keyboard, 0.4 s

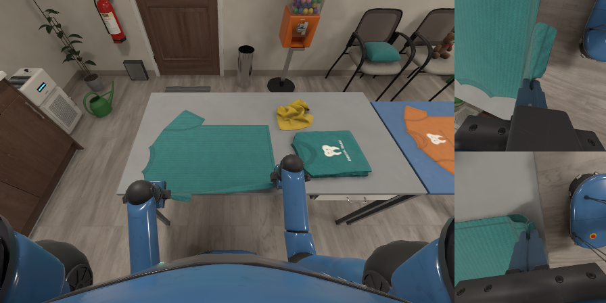R 227 785 350, -1 99 12, 1 12 -99, 4. L -253 723 272, -1 95 32, 1 32 -95, 5. Base. Head 0 56. Camera 1633, 0 83 56, 100 0 0

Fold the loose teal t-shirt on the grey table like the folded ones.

R> r8 w14 k2 x3 L> a1 r23 w34 i1 z2
